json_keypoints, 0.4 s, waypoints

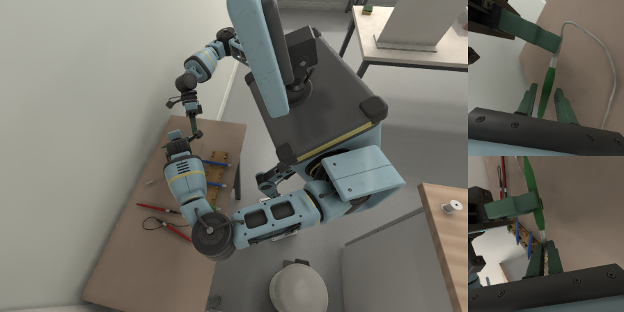R 423 -199 63, 5 75 -66, 12 -66 -74, 8. L 498 -175 58, 12 -73 -67, -11 66 -74, 32. Base. Camera 367 399 750, -10 -54 -84, -97 23 -4
{"right": {"points": [417.1, -289.1, 142.8, 421.6, -190.2, 73.5, 424.8, -208.8, 52.8]}, "left": {"points": [482.9, -87.3, 138.6, 494.9, -157.7, 38.7, 500.8, -192.1, 77.3]}, "base": [0.0, 0.0, 0.000]}

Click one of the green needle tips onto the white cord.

{"right": {"points": [416.2, -288.5, 143.9, 421.5, -193.6, 70.0, 423.9, -207.1, 55.5]}, "left": {"points": [481.9, -66.4, 157.4, 491.0, -132.8, 54.5, 495.9, -169.0, 91.5]}, "base": [-0.1, -0.1, 0.000]}
